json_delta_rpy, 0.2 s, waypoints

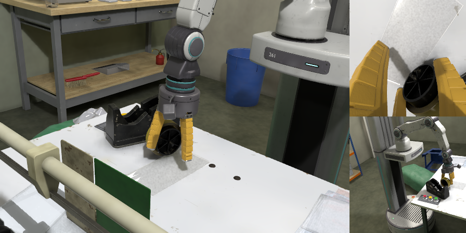R 514 -34 795, 5 0 -100, 71 -70 4, 78. Camera 1055 465 1212, -67 -62 -41, -70 71 5

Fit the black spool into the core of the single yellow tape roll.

{"arm": {"position": {"x": 0.1, "y": 0.5, "z": -1.1}, "rotation": {"roll": -0.3, "pitch": -2.0, "yaw": -1.0}, "grip": 1.00}}
